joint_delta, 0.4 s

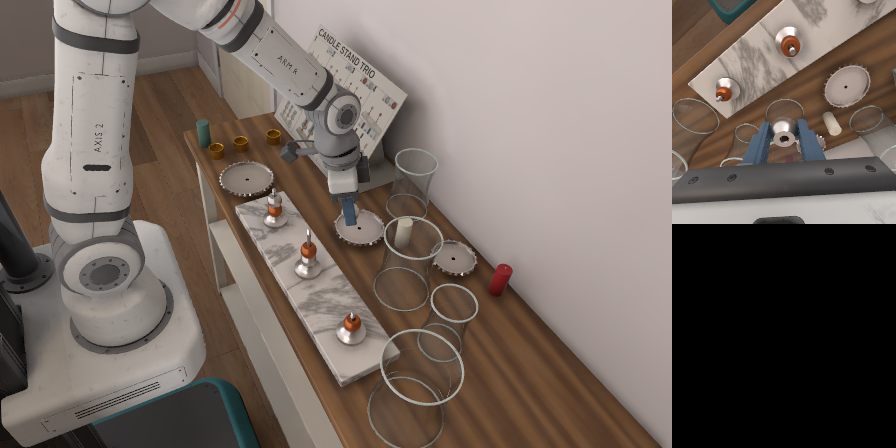R joints -2 10 128 -10 33 36, 484 -9 222, 18 -9 -98, 44 90 0, 33. Torso joints 480. Base. Camera 117 -595 865, 36 62 -70, 89 -45 6

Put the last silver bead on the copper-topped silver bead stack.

R415473594453451655495 B500500500
